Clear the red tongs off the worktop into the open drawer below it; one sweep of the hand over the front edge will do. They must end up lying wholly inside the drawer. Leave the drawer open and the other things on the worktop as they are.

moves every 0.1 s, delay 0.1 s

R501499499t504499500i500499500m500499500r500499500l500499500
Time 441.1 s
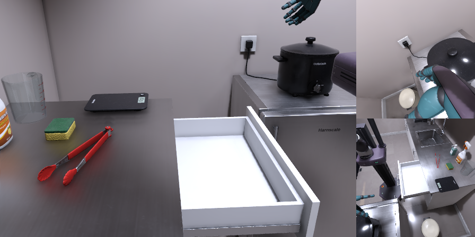C523 R606528571418556512540541582096t515488623i521606624m504606625r487607622l472604602e639437469

Rt522498498m500484500r500489501l500488506
Ri501485504m500480501r499480503l500487506
Rt519499498i502480504m499482501r499480502
Rt514500498i502480503m500485501r500480500l501494502
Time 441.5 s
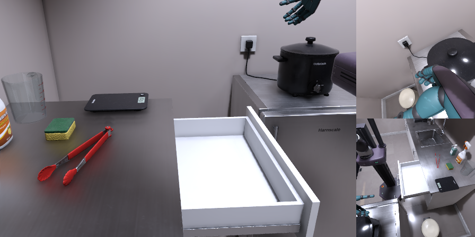C523 R606528571418556512540541582093t535486622i522597627m504590626r487592624l472593608e639437469

Rt514500497i500480501m500486500r501486499
Rt519501495i499480499m500486500r501490498
Rt520501493i499481498m500486499
Rt520502492i499482497
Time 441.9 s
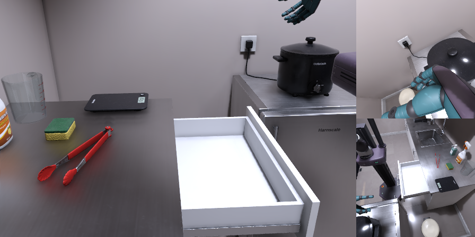C523 R606528571418556512540541582069t555487617i522570628m504572627r488574622l473589609e639437469

Rt520503490
Rt519504489
Rt517504489
Rt515504489
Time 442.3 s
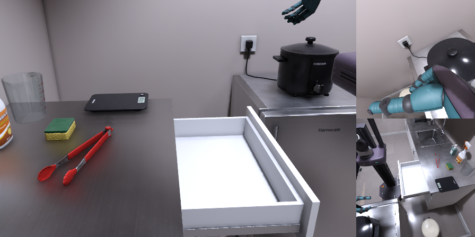C523 R606528571418556512540541582055t581491605i521556626m504565626r488573622l473589609e639437469

Rt514504488
Rt514506487
Rt513506486
Rt512506486
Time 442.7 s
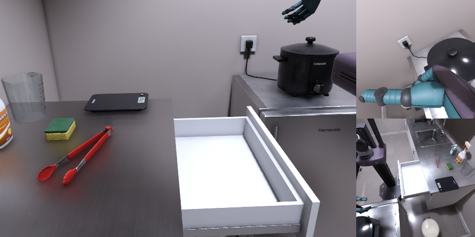C523 R606528571418556512540541582049t599497589i521556626m504565626r488573622l473589609e639437469

R501499498t511507485
R502499497t510507485
Rt509508483
Rt508508482
